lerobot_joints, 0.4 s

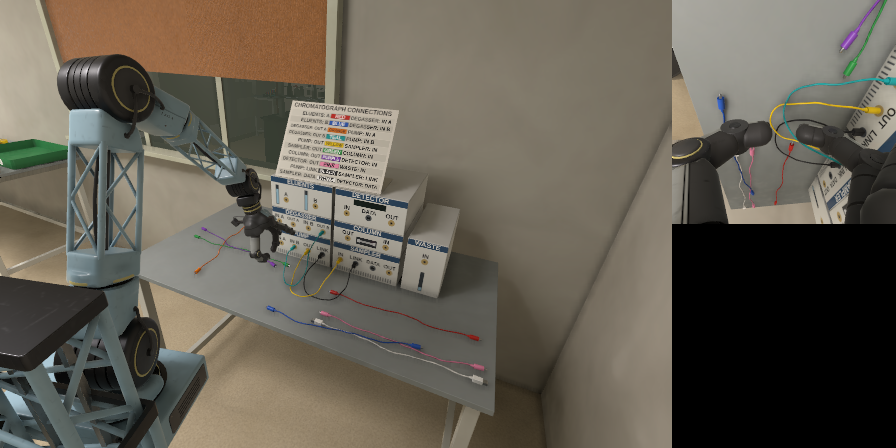R joints -12 17 -21 119 -13 39 13, 614 -129 143, 8 -26 -96, 98 -18 13, 24, tips 0 -25 157, 30 124 157, 0 23 160, -30 125 157. Torso joints 395. Base. Camera -340 -492 774, 88 13 -45, 16 -99 4
{"j1.pos": -12.0, "j2.pos": 16.8, "j3.pos": -21.0, "j4.pos": 118.9, "j5.pos": -12.8, "j6.pos": 39.3, "j7.pos": 12.8, "grip.pos": 16, "thumb_x.pos": 0.0, "thumb_y.pos": -24.6, "thumb_z.pos": 157.4, "index_x.pos": 30.3, "index_y.pos": 124.2, "index_z.pos": 156.9, "middle_x.pos": 0.0, "middle_y.pos": 22.9, "middle_z.pos": 160.3, "ring_x.pos": -30.3, "ring_y.pos": 124.7, "ring_z.pos": 156.8, "t1.pos": 395.3, "forward.pos": 0.0, "left.pos": 0.0, "turn_left.pos": 0.0}

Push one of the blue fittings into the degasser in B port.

{"j1.pos": -17.8, "j2.pos": 19.5, "j3.pos": -27.9, "j4.pos": 116.4, "j5.pos": -9.7, "j6.pos": 50.4, "j7.pos": 42.8, "grip.pos": 16, "thumb_x.pos": 0.0, "thumb_y.pos": -24.5, "thumb_z.pos": 157.4, "index_x.pos": 30.3, "index_y.pos": 124.3, "index_z.pos": 156.6, "middle_x.pos": 0.0, "middle_y.pos": 22.8, "middle_z.pos": 160.3, "ring_x.pos": -30.3, "ring_y.pos": 124.9, "ring_z.pos": 156.7, "t1.pos": 395.3, "forward.pos": 0.0, "left.pos": 0.0, "turn_left.pos": 0.0}
